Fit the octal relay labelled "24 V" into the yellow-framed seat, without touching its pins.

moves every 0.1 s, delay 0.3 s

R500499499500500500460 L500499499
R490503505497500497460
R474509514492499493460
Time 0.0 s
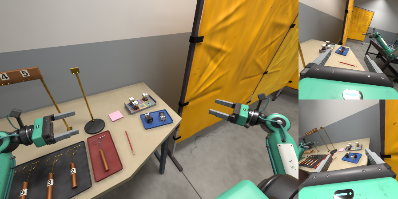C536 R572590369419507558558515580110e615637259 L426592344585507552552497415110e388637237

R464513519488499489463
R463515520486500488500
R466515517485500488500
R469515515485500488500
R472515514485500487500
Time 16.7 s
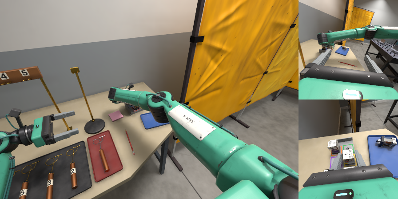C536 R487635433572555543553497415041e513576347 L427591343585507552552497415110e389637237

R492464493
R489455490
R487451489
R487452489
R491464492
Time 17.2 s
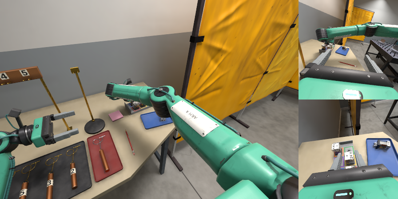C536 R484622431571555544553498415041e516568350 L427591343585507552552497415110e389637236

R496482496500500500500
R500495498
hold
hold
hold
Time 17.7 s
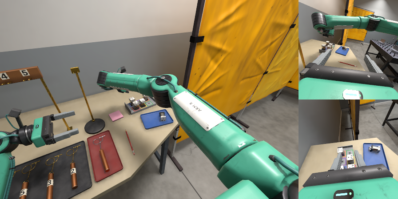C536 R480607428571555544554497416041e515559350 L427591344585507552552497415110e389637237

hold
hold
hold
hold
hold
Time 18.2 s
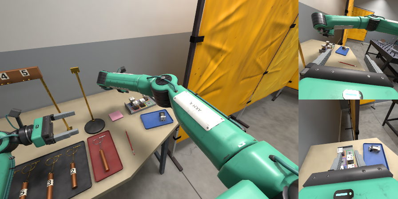C536 R480607428572555544553497416041e515559350 L427591343585507552552497415110e389637237

hold
hold
hold
hold
hold
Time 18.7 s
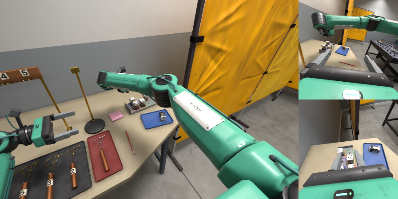C536 R480607428572555544553497416041e515559350 L427591343585507552552497415110e389637237

done
